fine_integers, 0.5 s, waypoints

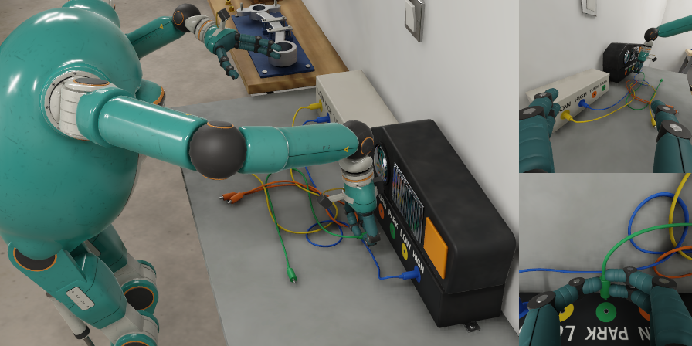R 568 -333 34, 12 1 -99, -16 99 -1, 4, tips 0 -12 129, 12 7 130, -12 11 131. L 412 195 176, 64 -74 -22, -76 -65 -2, 126, tips 0 75 145, 12 -74 147, -12 -74 147. Base. Camera 249 -1658 1097, 7 83 -55, 99 -11 -4
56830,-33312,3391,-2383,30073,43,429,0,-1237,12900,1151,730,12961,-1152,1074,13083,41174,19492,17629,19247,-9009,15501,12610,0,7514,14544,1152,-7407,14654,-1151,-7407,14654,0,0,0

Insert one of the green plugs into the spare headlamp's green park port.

58111,-32925,3479,-1994,30234,48,0,0,1101,10964,1151,-1137,11661,-1151,-1095,11616,41182,19483,17657,19239,-9014,15507,12610,0,7515,14544,1151,-7411,14652,-1151,-7410,14652,24,26,2
